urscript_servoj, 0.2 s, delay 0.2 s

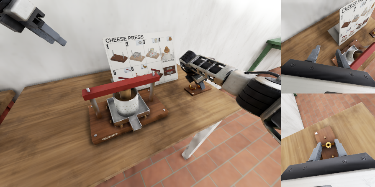R joints 81 14 -82 41 -138 93 99, 645 -285 35, 19 -59 -78, -95 -31 0, 42. L joints 103 70 -65 100 -87 90 13, 481 338 296, 55 -19 -82, -32 -95 0, 52. Torso joints 311. Base. Head 6 41. Camera 124 8 392, 75 8 -66, 10 -99 0
servoj([1.4066, 0.2435, -1.4392, 0.7216, -2.4076, 1.6230, 1.7337]) # right
rq_move(157) # right
servoj([1.7906, 1.2217, -1.1419, 1.7483, -1.5130, 1.5775, 0.2335]) # left
rq_move(134) # left
set_torso([0.311])
set_base([0.000, 0.000, 0.0000])
set_head([0.1009, 0.7156])

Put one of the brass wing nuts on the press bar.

servoj([1.4510, 0.2581, -1.4287, 0.7518, -2.3936, 1.6704, 1.7137]) # right
rq_move(180) # right
set_base([0.000, 0.000, 0.0002])
